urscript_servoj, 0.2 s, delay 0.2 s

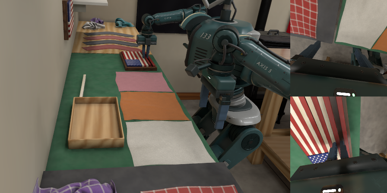R joints 71 115 -79 121 -86 81 -86, 238 -505 41, -1 1 -100, -100 -4 1, 11. L joints 101 108 -69 132 110 -115 28, 219 420 172, 0 0 -100, 0 -100 0, 110. Torso joints 320. Base. Camera 538 1061 535, -18 -89 -43, -98 16 8
servoj([1.2401, 2.0145, -1.3745, 2.1122, -1.4965, 1.4156, -1.5021]) # right
rq_move(230) # right
servoj([1.7605, 1.8871, -1.2055, 2.3051, 1.9142, -2.0033, 0.4838]) # left
rq_move(0) # left
set_torso([0.320])
set_base([0.000, 0.000, 0.0000])

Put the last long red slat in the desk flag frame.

servoj([1.2381, 2.0080, -1.3740, 2.1109, -1.4985, 1.4145, -1.4968]) # right
rq_move(236) # right
